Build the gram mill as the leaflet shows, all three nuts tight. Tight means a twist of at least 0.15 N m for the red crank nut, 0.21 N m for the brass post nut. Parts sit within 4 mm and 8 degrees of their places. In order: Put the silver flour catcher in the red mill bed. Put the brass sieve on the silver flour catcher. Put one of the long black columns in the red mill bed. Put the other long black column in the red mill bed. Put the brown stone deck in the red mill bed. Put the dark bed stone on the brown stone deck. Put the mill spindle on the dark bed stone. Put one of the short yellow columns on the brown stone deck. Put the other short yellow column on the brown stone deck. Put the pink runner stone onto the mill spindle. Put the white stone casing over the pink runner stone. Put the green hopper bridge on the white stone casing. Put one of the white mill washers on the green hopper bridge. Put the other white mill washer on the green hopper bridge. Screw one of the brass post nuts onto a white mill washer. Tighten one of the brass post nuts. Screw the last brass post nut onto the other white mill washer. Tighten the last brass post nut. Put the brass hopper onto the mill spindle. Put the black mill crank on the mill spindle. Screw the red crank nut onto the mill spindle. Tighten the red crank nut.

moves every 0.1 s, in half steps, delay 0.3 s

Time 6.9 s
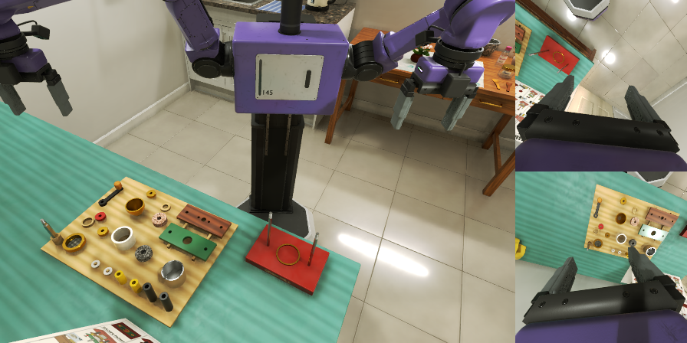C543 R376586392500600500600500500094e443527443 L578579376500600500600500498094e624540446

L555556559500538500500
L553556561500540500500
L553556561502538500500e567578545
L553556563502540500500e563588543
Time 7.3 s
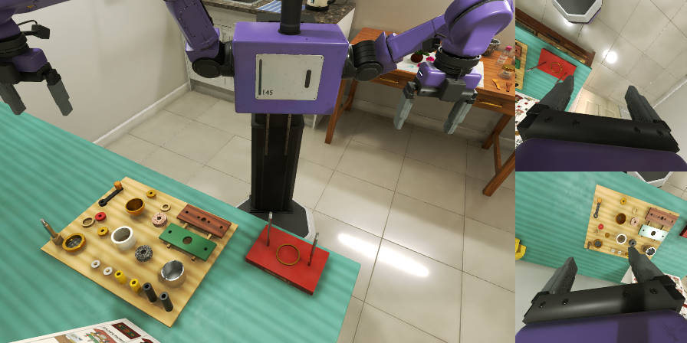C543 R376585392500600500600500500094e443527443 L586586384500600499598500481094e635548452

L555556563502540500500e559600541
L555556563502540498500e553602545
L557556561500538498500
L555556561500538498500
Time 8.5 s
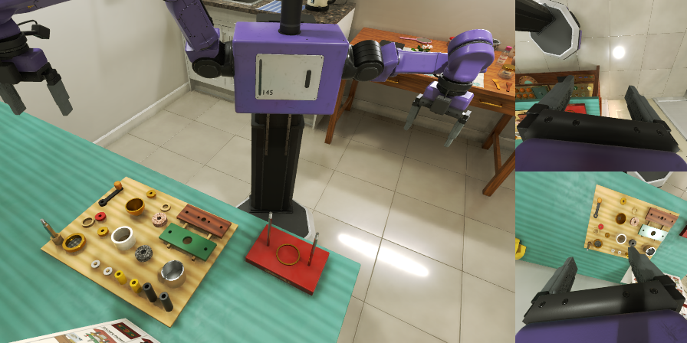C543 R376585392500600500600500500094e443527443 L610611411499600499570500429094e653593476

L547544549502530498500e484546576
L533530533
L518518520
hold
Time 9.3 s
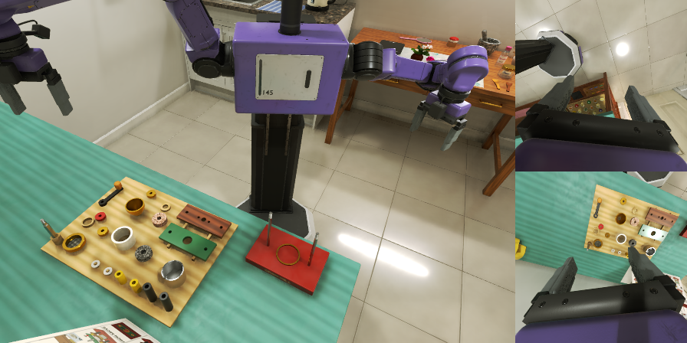C543 R376585392500600500600500500094e443527443 L621622423500600500550500413094e650606492

hold
Re486492516
Re475488531
Re461486545
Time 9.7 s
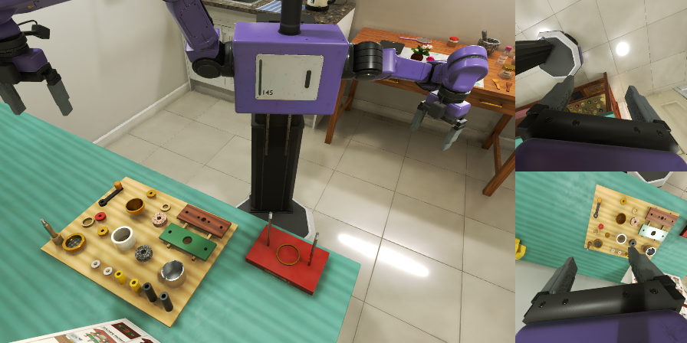C543 R376585393500600500600500500094e443527443 L621623423500600500550500413094e650606492

R502504502502496500500e459488547
R514516502506480500500e473492535
R528532499510462502500
R542550497516440504500 L500500498
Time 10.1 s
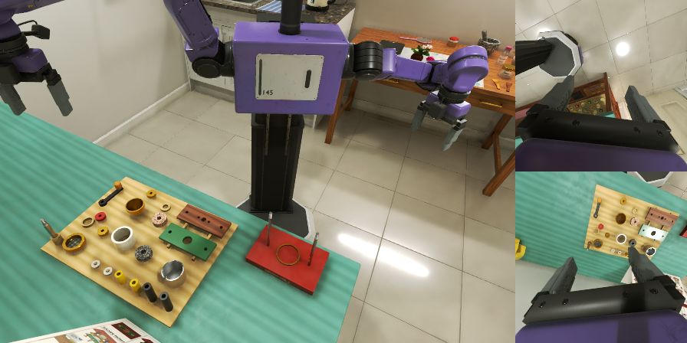C543 R376586392500600500600500500094e439525448 L621623423500600500550500413094e650606492

R552564497520424506500
R558570499524416507500
R558574499524412509500
R558574499522410514500
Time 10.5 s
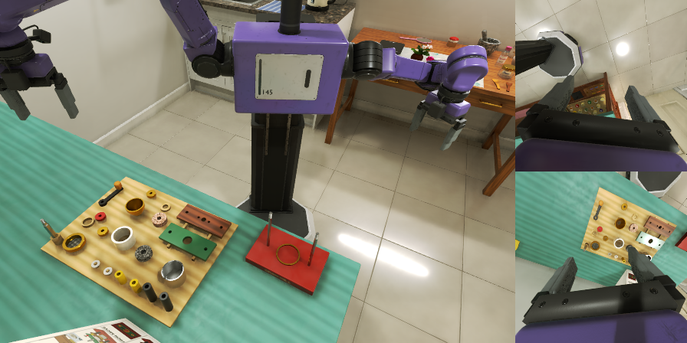C543 R380590393499600505598500519094e438525450 L621622423500600500550500413094e650606492

R558574497520410516500
R558574495518410518500
R558574493516410520500
R556574493514410522500
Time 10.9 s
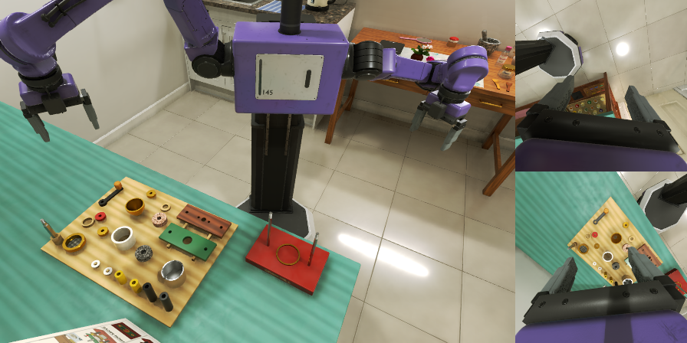C543 R389601392489598515580500559094e443524449 L621622423500600500550500413094e650606492

R556574491513410524500
R556572489509410524500
R558572487507410526500
R558572485503410526500
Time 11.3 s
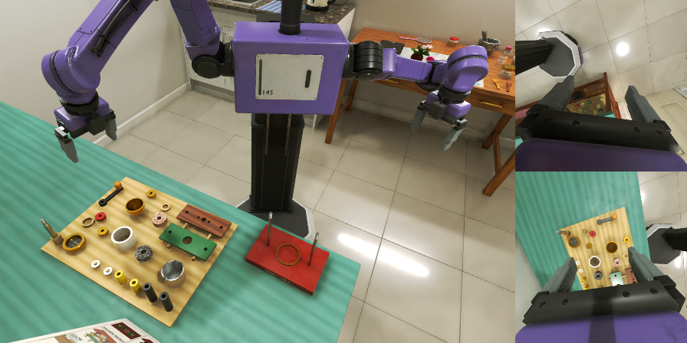C543 R397612391472595514545500589094e449523450 L621623423500600500550500413094e650606492

R560574485499410526500
R562574483497410524500
R560570483494414522500
R554560485494424520500
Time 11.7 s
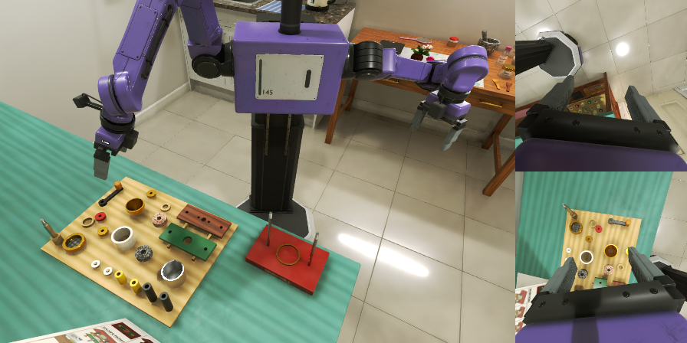C543 R405623389456590501501500600094e457522449 L621623423500600500550500413094e650606492

R544546489494440514500
R530530493
hold
R506508500498492500500
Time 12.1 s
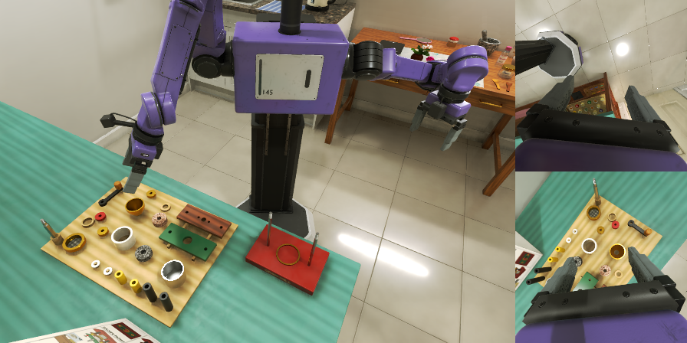C543 R413633387450584478459500591094e470525447 L621622423500600500550500413094e650606492

hold
hold
hold
R500498500
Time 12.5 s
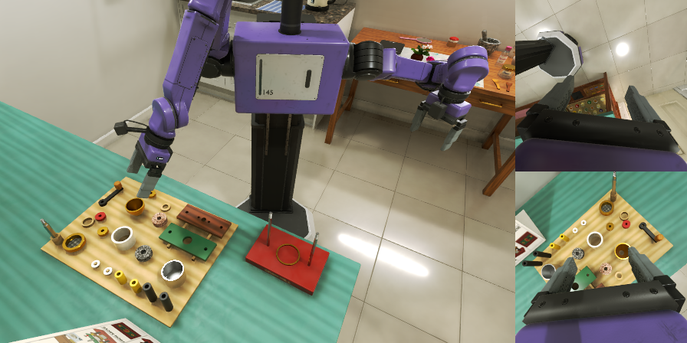C543 R416636386451582471448500586094e474526446 L621623423500600500550500413094e650606492

Re492498502
Re478494504
Re460488507
Re440484509
Re422482514
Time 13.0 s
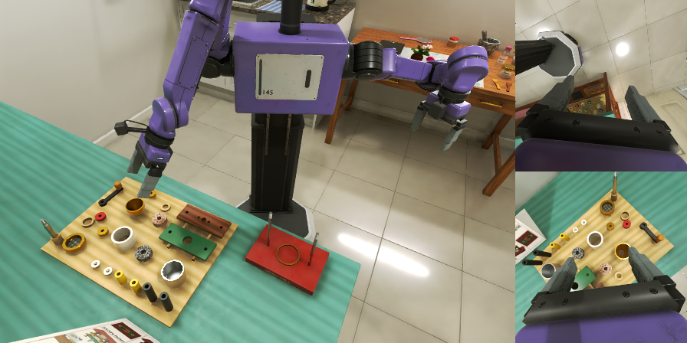C543 R416636386451582470448500586094e474526446 L621623423500600500550500413094e650606492

Re402482516
Re382486521
Re365494525
Re351506527
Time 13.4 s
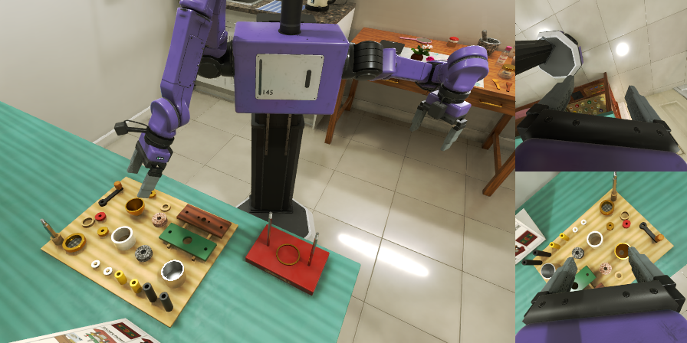C543 R416636386451582471448500586094e464523448 L621623423500600500550500413094e650606492

Re343520530
Re339536532
R500500498e339552532
Re341568530
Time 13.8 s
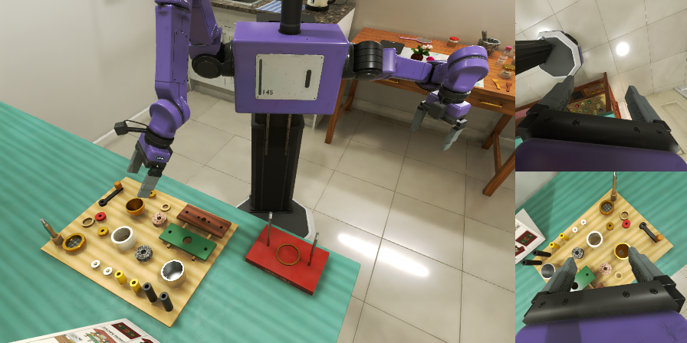C543 R416636386451582471448500586094e443523452 L621623423500600500550500413094e650606492

Re347584529
Re355598529
Re367612527
Re379624525
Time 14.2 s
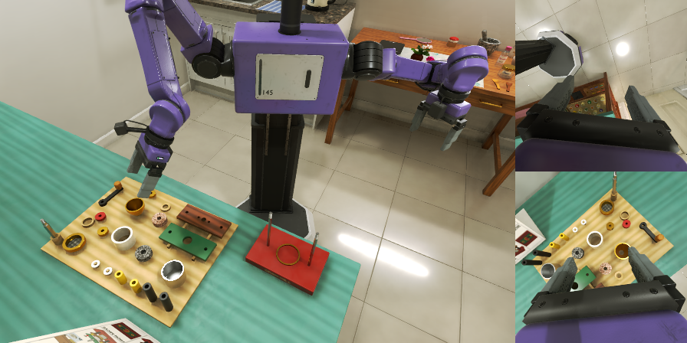C543 R416636386451582471448500586094e419531456 L621623423500600500550500413094e650606492

Re392634522
Re406640520
Re424642516
Re440636513
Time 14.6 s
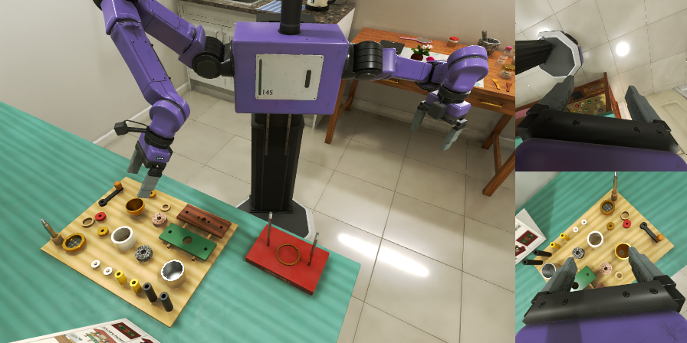C543 R416636386451582470448500585094e400548460 L621622423500600500550500413094e650606492

Re456620511
hold
hold
hold
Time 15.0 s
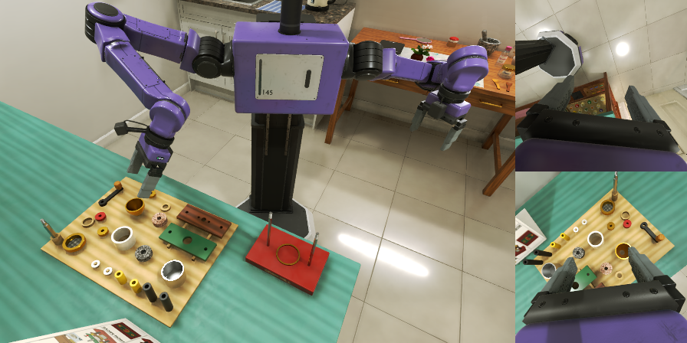C543 R416636386451582470448500585094e389568463 L621622423500600500550500413094e650606492

hold
hold
hold
R510494482
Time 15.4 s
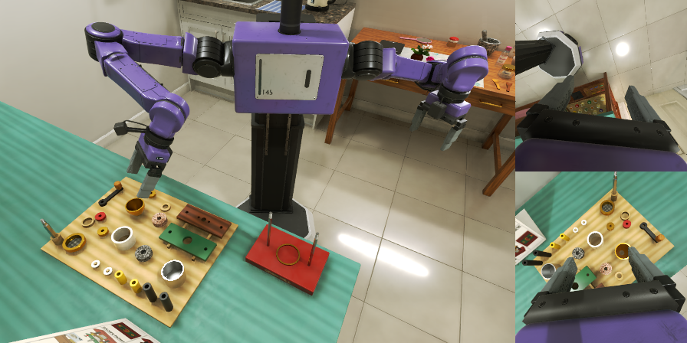C543 R416636386451582470448500586094e388573463 L621623423500600500550500413094e650606492

R521490462502500498484
R537502437e546434419
R548522419502500496500
R554544411502500496500
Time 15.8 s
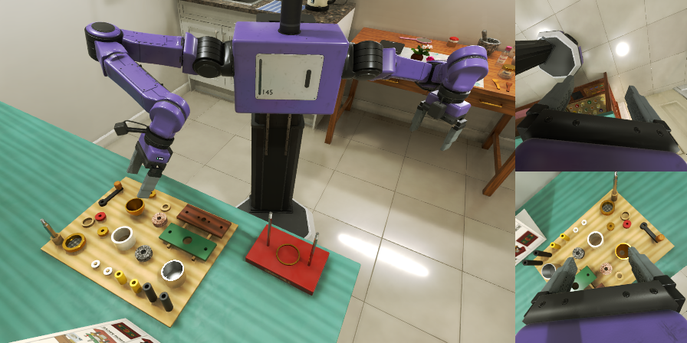C543 R417636384451582471448500586092e389571461 L621622423500600500550500413094e650606492

R556554409502500494500
R554560413
R552560419502498494500
R550560423
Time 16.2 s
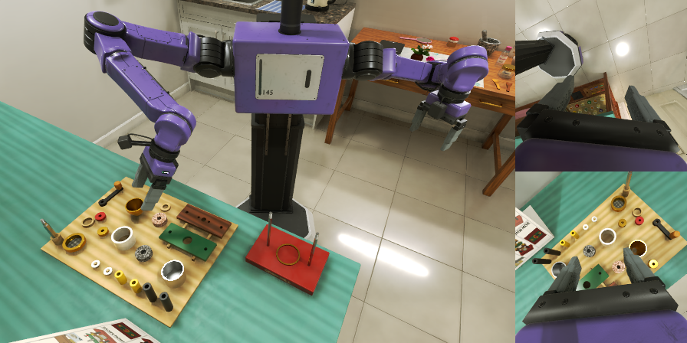C543 R424640372452583472449499586078e398562446 L621623423500600500550500413094e650606492

R548558425500498494500e558524423
R546558427500500494500e556530429
R544556427500500494500e555540433
R542556427
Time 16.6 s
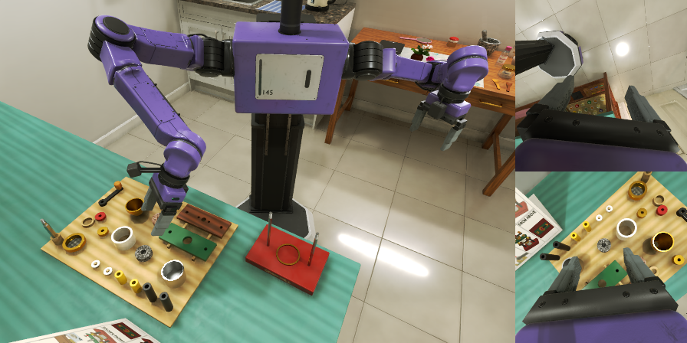C543 R431648361453584473449499586078e409562432 L621623423500600500550500413094e650606492

R542556429502498496500
R539552433
R535544441500498496500
R525532459500500496500
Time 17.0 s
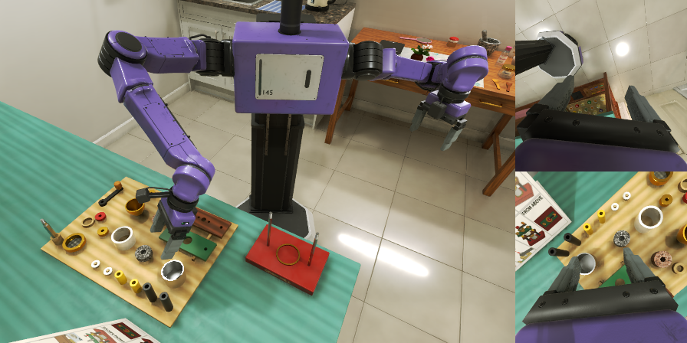C543 R437656351455586474449499586078e415566424 L621622423500600500550500413094e650606492

R513518476
hold
hold
hold
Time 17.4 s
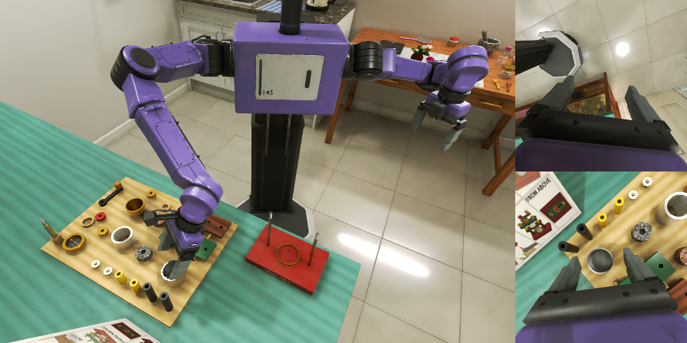C543 R442663343457587475449499586078e424572416 L621623423500600500550500413094e650606492

hold
R498516500
R498530500
R498544500
R500548500
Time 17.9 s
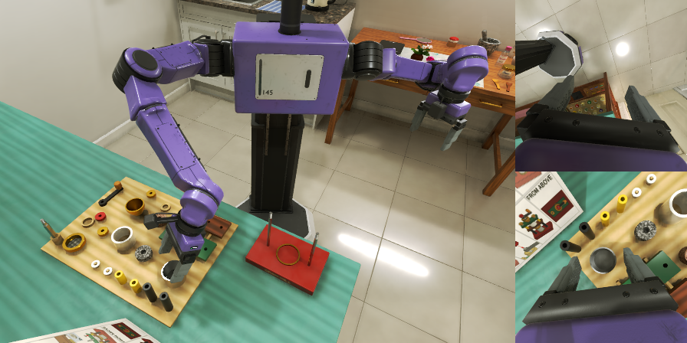C543 R442663342457587474449500586078e425573416 L621623423500600500550500413094e650606492

R500544500e504530492
R500538502e506524492
R500526502e504518494
Re502508498
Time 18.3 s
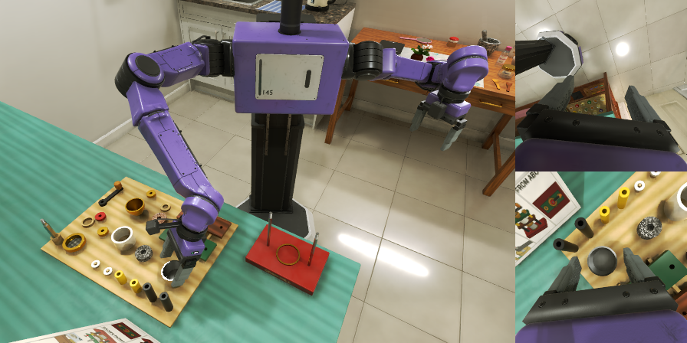C543 R442669342457587475449500586078e426576414 L621623423500600500550500413094e650606492

hold
R500502500500500500460
R500500500500500500460
R500500500500500500460
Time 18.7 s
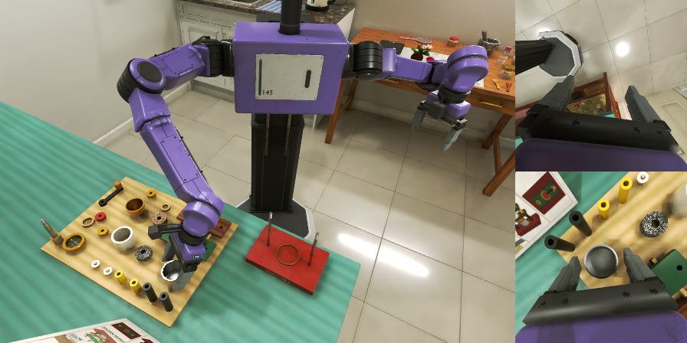C543 R442673342457587475449500586078e426578414 L621623423500600500550500413094e650606492

R500500500500500500490
R500500500500500500490
R500500500500500500490
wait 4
R512474498500496500500
R530450495500494500500
R564424489500488500500
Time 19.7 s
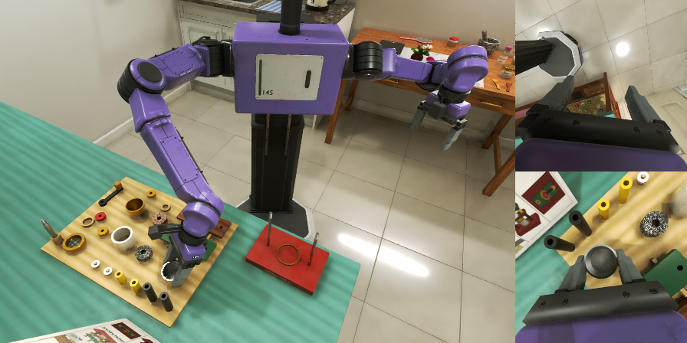C543 R442673342457587475449500586055e426578414 L621623423500600500550500413094e650606492

R596416484500482500500e536460493
R624416479500478500500e552466487
R638420479500474500500e562474483
R646426483500474500500e568478482
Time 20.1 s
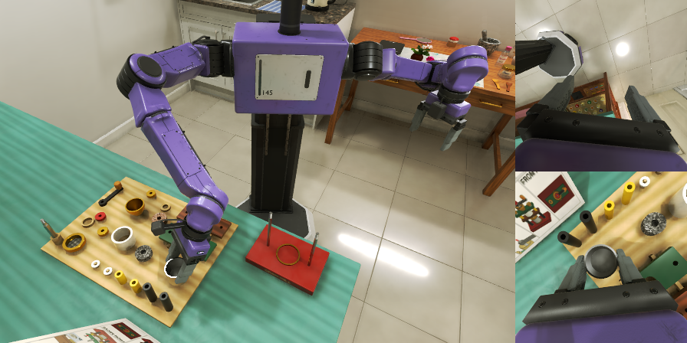C543 R449664341458587472445500583055e428574414 L621622423500600500550500413094e650606492

R648428493500472500500e570474486
R648428505500472500500e570470490
R648428521500470500500e564468495
R645428537500470500500
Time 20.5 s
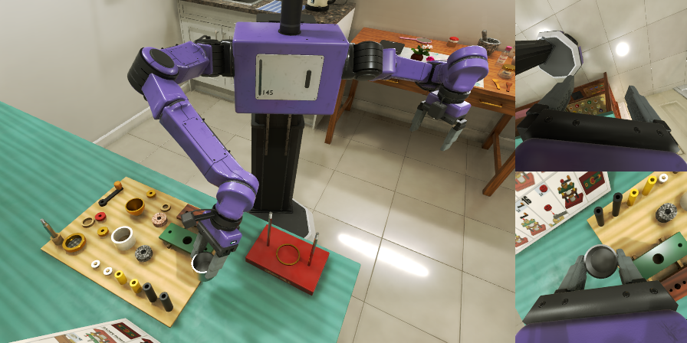C543 R469653338462587467434500575055e438570411 L621623423500600500550500413094e650606492

R641430551500470500500
R633432565500470500500
R632440573500472500500e548458513
R628464579500472500500e552472509
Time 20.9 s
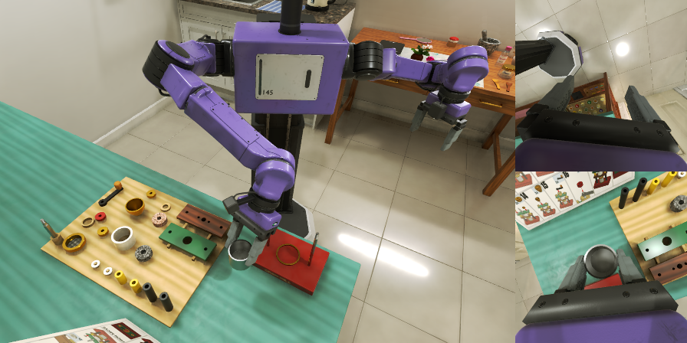C543 R491642342468587462424500565055e447564411 L621623423500600500550500413094e650606492

R620498577500474500500e556490503
R589552560500480500500e550516493
R553600537e542542483
R524636517e531568475
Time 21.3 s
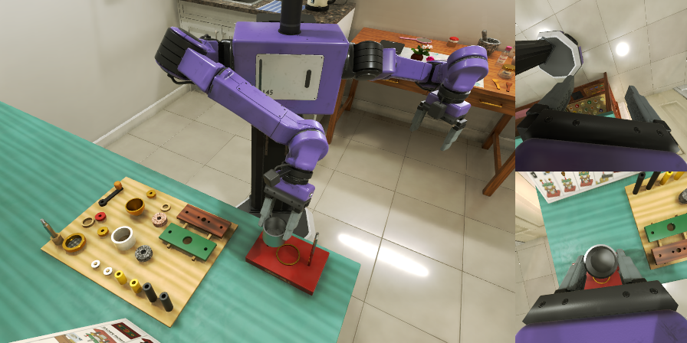C543 R510636353473586457415500553055e455559412 L621623423500600500550500413094e650606492

R508648506
R502634502
R500610502
R500570500
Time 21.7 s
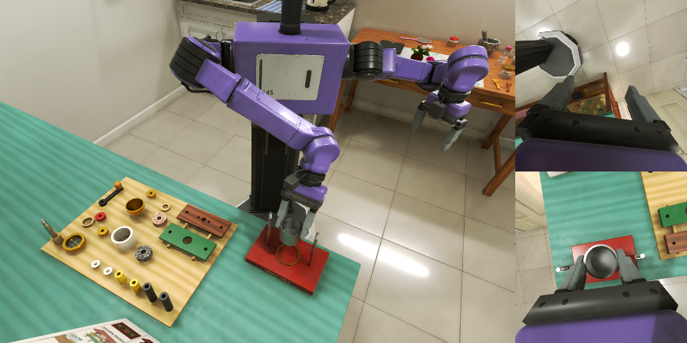C543 R517649357475586456413499549055e460564410 L621623423500600500550500413094e650606492

hold
R498516500
hold
hold
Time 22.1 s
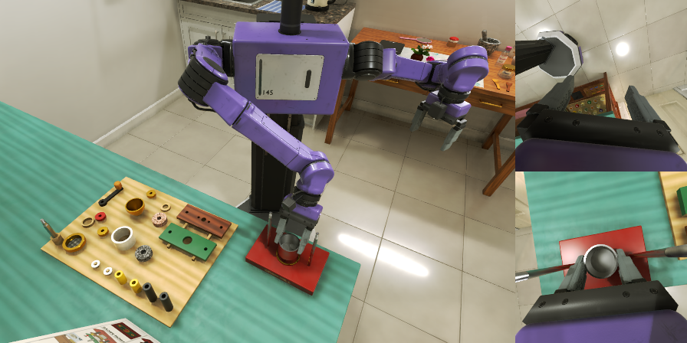C543 R517665357475586456412500548055e464574408 L621623423500600500550500413094e650606492

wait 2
R500500500
R502502500
R502506500
R502510500
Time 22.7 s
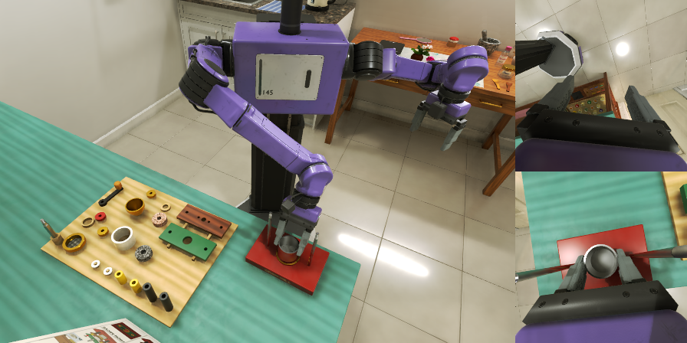C543 R517666357476586456412500548055e464574408 L621623423500600500550500413094e650606492

R500510500
R500510500
hold
R500506500500500500513
hold
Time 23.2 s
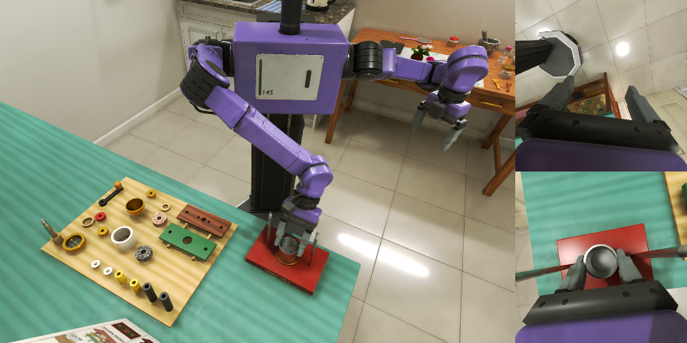C543 R517667357476586456412500548055e465575408 L621623423500600500550500413094e650606492

hold
hold
hold
hold
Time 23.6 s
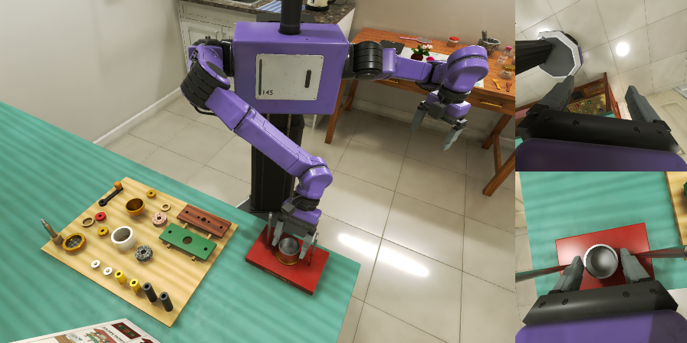C543 R517668357476587456412500548068e465575408 L621623423500600500550500413094e650606492

R504488512e496496500
R511474524
R521454540
R525438555
R504430574500504500500e488436516
R474430589500508500500e468422523
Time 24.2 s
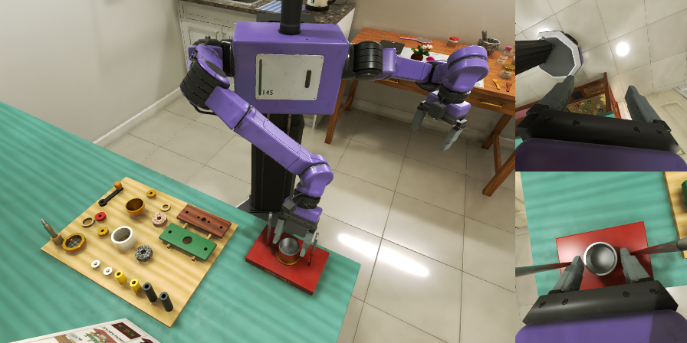C543 R519666360476587456412500548068e465574408 L621623423500600500550500413094e650606492

R428444592500514500500e441424523
R392464588502516500500e421430526
R364484577502520502500e405446526
R352498569502520502512e397456530
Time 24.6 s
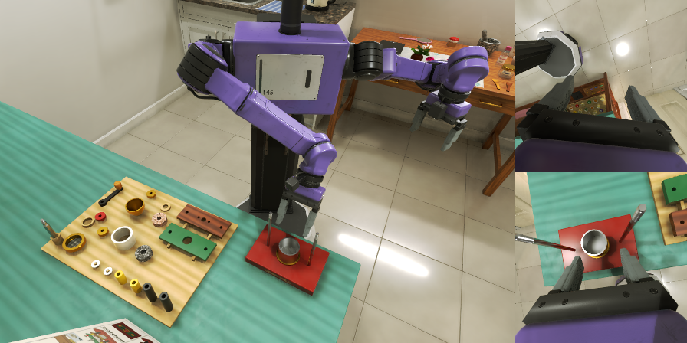C543 R519657369475586456413501550068e464566410 L621623423500600500550500413094e650606492

R345506561502522502500e393468532
R343512556502522502500e389474536
R343514550502522500500e387484541
R343516542500520500500e385492547
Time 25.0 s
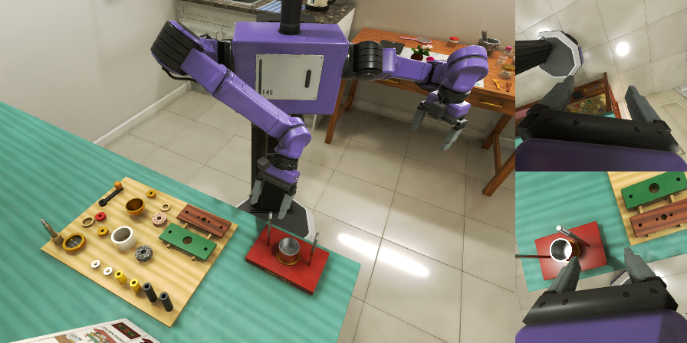C543 R500654381472586458418500557080e451557413 L621623423500600500550500413094e650606492

R347516531500520500500e383500553
R348516523500520502500e383508559
R352516513502520502500e387514565
R354516507502520502500e390520570
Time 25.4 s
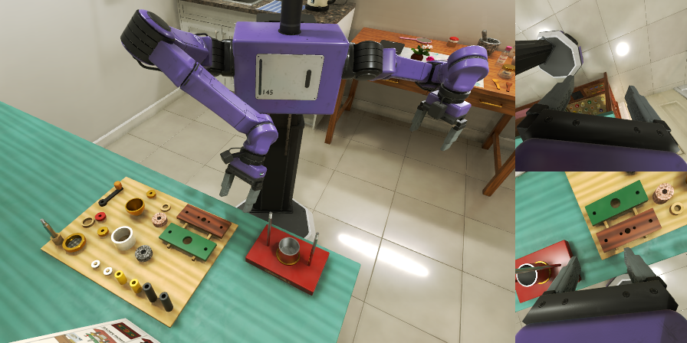C543 R474656388467586462425501566080e430554421 L621623423500600500550500413094e650606492

R358516501502518500500e398528574
R360516497500518500500e402530578
R364514491500518500500e412532580
R368514487500518502500e420536578
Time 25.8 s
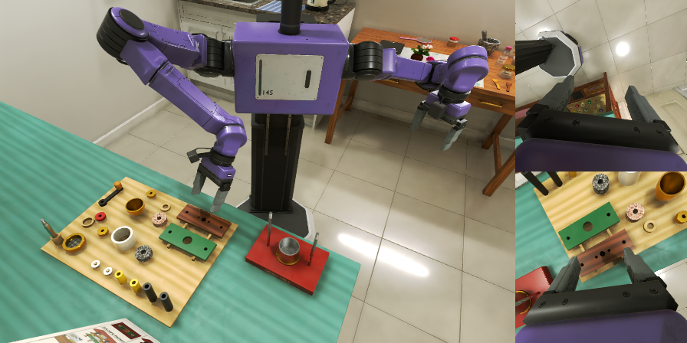C543 R453658389464587466432500573080e413556431 L621623423500600500550500413094e650606492

R372514483500516502500
R374514481500516502500
R375514479500516502500
R379514477500516502500e459536555
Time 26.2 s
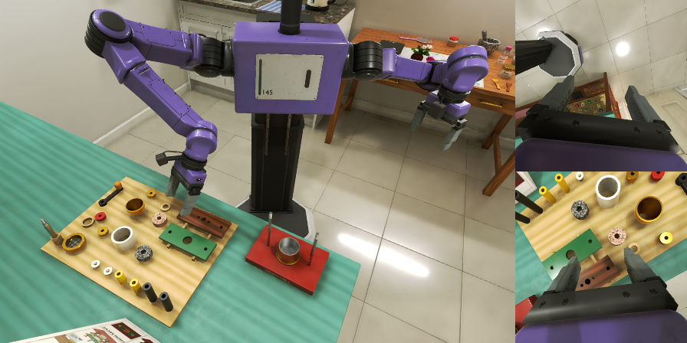C543 R434660387461587469438500579080e400561443 L621623423500600500550500413094e650606492

R383512475500514500500e465536551
R385512473500514500500e471536543
R387510471500514500500e479530532
R391510468500514502500e484526520
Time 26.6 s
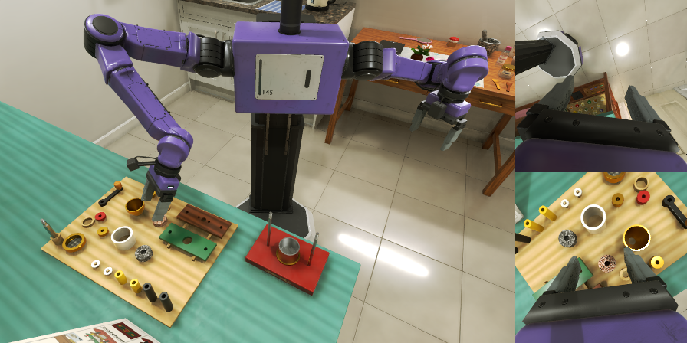C543 R416662384459587472445500583080e393567452 L621623423500600500550500413094e650606492

R395510468500514502500
R397510468500512502500
R399510466500512500500
R401508466500512500500
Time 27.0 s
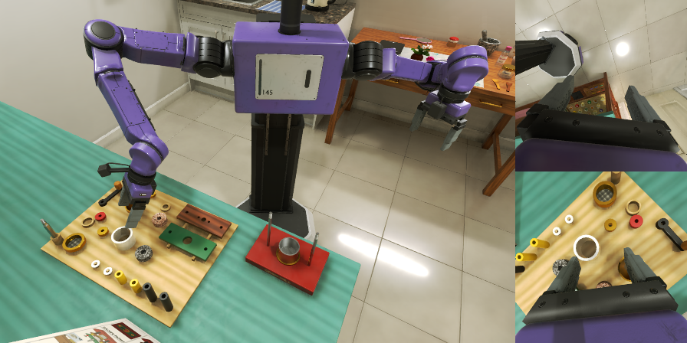C543 R400663379457587476451500587080e391571456 L621622423500600500550500413094e650606492

R403508464500512500500e504510484
R407506464498512502500
R409508464498512502500
R411506464498512500500
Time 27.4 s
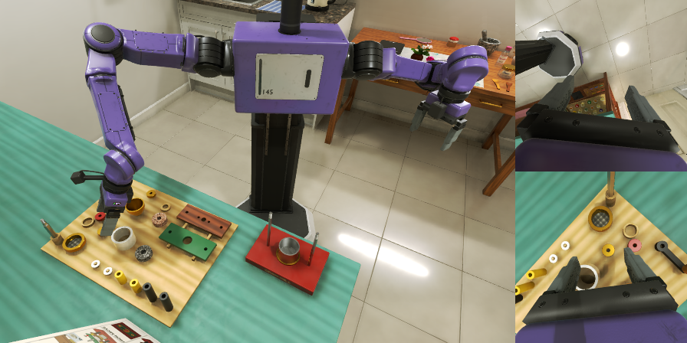C543 R385665374455587479456500590080e391572454 L621622423500600500550500413094e650606492

R417506468500510500500
R427504470500508500500
R448504479
hold
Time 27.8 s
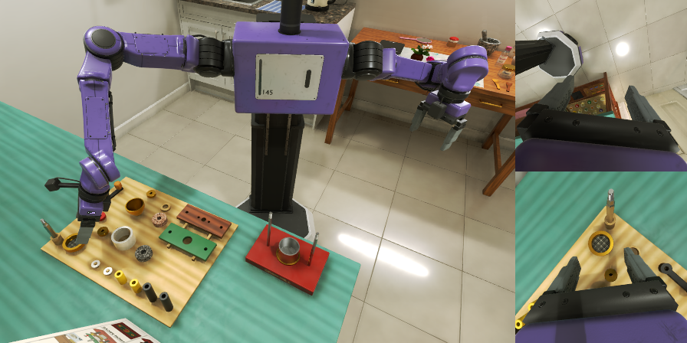C543 R372666369454587481462500592080e392573450 L621622423500600500550500413094e650606492

hold
hold
hold
hold
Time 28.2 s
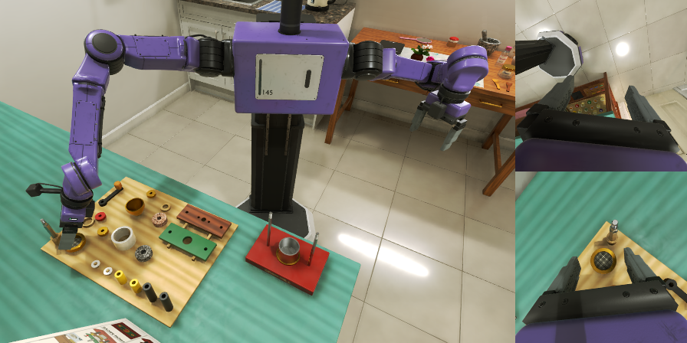C543 R365667366453587482464500593080e394574447 L621623423500600500550500413094e650606492

R500516500
R500532502
R500546502
R500550502e506520482
R500546502
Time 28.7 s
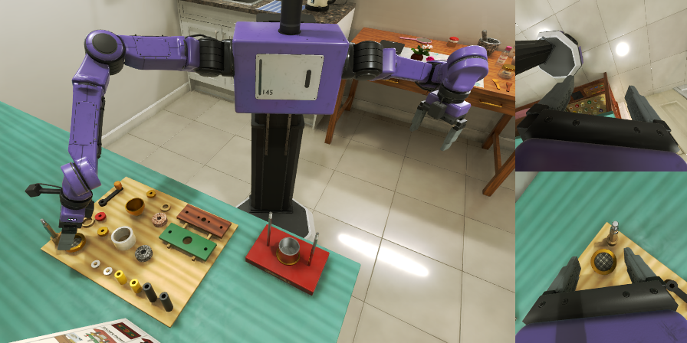C543 R365668366453587482464500593080e394574446 L621622423500600500550500413094e650606492

R500538500
R500526500
hold
hold
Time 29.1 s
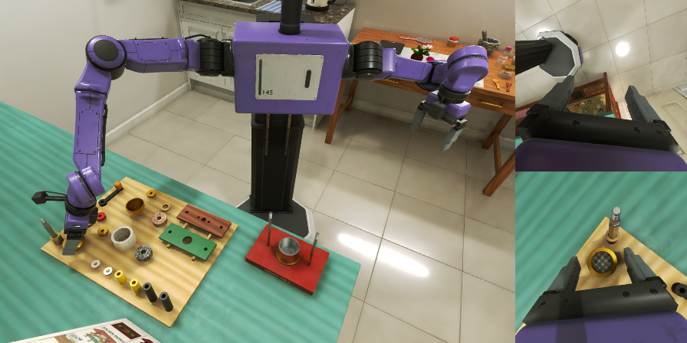C543 R365674367453587482464499593080e395576444 L621623423500600500550500413094e650606492

hold
hold
R500500500500500500460
R500500500500500500460
R500500500500502500460
